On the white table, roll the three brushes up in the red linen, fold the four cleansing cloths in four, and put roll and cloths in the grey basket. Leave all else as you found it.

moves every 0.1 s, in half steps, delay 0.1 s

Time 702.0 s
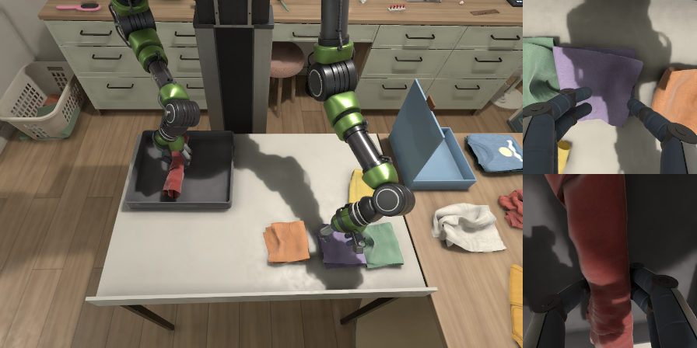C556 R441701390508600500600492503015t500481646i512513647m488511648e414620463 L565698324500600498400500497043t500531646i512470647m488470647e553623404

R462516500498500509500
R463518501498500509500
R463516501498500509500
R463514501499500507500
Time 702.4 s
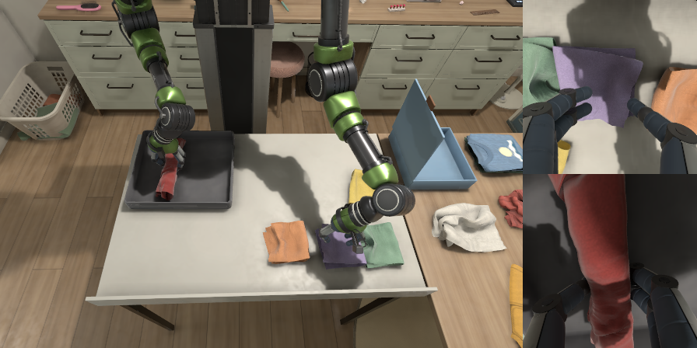C556 R435704390504600500600496503015t500481646i512513647m488511648e416620465 L565698324500600498400500497043t500531646i512470647m488470647e553623404

R462510500501500506500
R466508501
R472504500500500503500
R479502501
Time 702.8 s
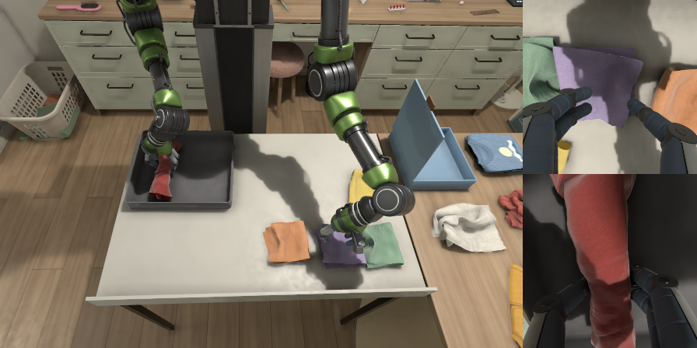C556 R429706389501600500600499503015t500481646i512513647m488512648e419620466 L565698324500600498400500497043t500531646i512470647m488470647e553623404

hold
R493500502499500502500
hold
hold
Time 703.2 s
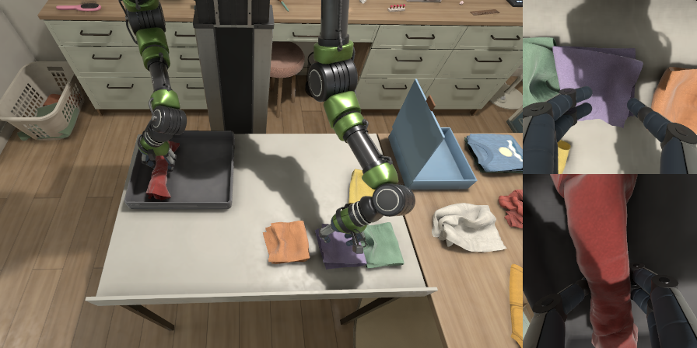C556 R427706389500600500600500503015t500481646i512513647m488512648e421620467 L565698324500600498400500497043t500531646i512470647m488470647e553623404

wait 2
R499502502
R499504502
R499506502
R499506502
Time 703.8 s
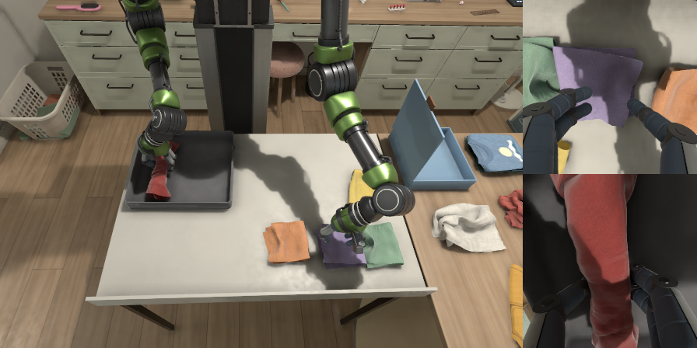C556 R427707389500600500600500503015t500481646i512513647m488512648e421620467 L565698324500600498400500497043t500531646i512470647m488470647e553623404

R497506500
R497506500
R497508500
R499508502
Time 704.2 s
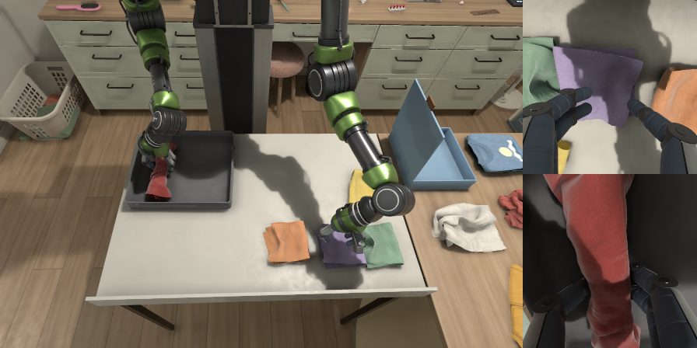C556 R426708389500600500600500503015t500481646i512513647m488512648e422620467 L565698324500600498400500497043t500531646i512470647m488470647e553623404

R499508502
R499498502
hold
hold
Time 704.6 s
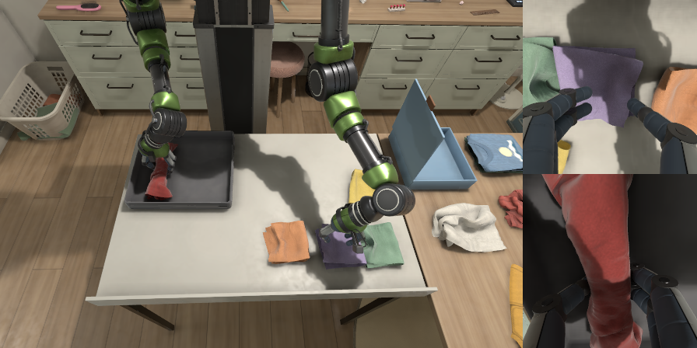C556 R426708389500600500600500503014t500481646i512513647m488511648e422620467 L565698324500600498400500497043t500531646i512470647m488470647e553623404

hold
R500500503
hold
Rm500491496
Rt500503498i500499498m500499498
